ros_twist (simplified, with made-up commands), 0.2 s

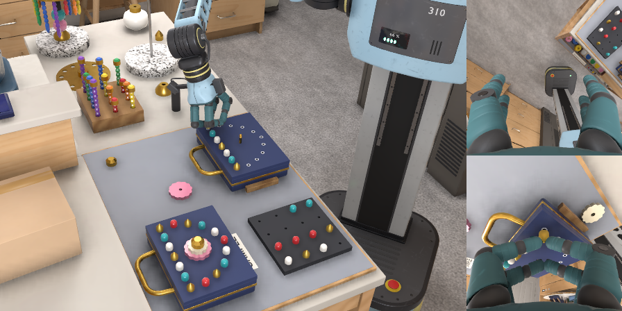R 392 -360 72, -1 35 -94, -100 -3 0, 4, tips 19 -10 109, 19 10 109, -19 6 109, -19 -7 109. L 474 233 343, 0 0 -100, 0 -100 0, 112, tips 19 66 131, 19 -66 131, -19 -66 131, -19 66 131. Base. Camera 1408 128 920, -71 -31 -64, -42 90 3

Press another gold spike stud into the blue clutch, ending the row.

right_twist: {linear: {x: -0.001, y: -0.001, z: -0.010}, angular: {x: 0.00, y: 0.00, z: 0.00}}
right_gripper: {position: 0.000}
right_thumb: {thumb_x: 0.000, thumb_y: 0.000, thumb_z: 0.000}
right_index: {index_x: 0.000, index_y: 0.000, index_z: 0.000}
right_middle: {middle_x: 0.000, middle_y: 0.000, middle_z: 0.000}
right_ring: {ring_x: 0.000, ring_y: 0.000, ring_z: 0.000}
left_twist: {linear: {x: 0.000, y: 0.000, z: 0.000}, angular: {x: 0.00, y: 0.00, z: 0.00}}
left_gripper: {position: 0.112}
left_thumb: {thumb_x: 0.000, thumb_y: 0.000, thumb_z: 0.000}
left_index: {index_x: 0.000, index_y: 0.000, index_z: 0.000}
left_middle: {middle_x: 0.000, middle_y: 0.000, middle_z: 0.000}
left_ring: {ring_x: 0.000, ring_y: 0.000, ring_z: 0.000}
cmd_vel: {linear: {x: 0.000, y: 0.000}, angular: {z: 0.00}}
